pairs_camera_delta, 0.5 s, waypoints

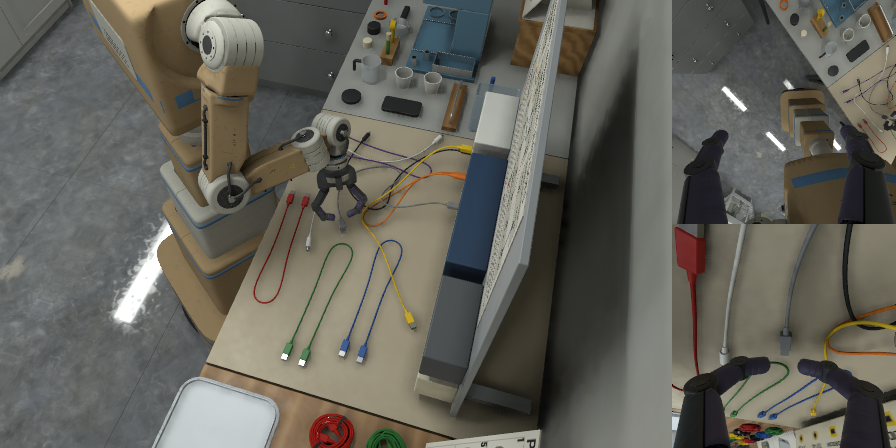R 13 -13 1398, 10 83 55, 98 -18 9, 27, tips 0 -22 130, 0 22 130. L -190 -826 1334, 3 57 82, 57 66 -48, 126, tips 0 75 146, 0 -74 147. Base. Camera 1177, -3 -57 -82

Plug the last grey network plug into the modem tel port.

R: position x=+0 y=+13 z=+22 rotation rx=+0.5 ry=+0.0 rz=+0.6 grip=+1 index index_x=+0 index_y=+0 index_z=+0 | L: position x=+0 y=+0 z=+0 rotation rx=+0.0 ry=+0.1 rz=+0.0 | base forward=+0 left=+0 turn_left=+0.0
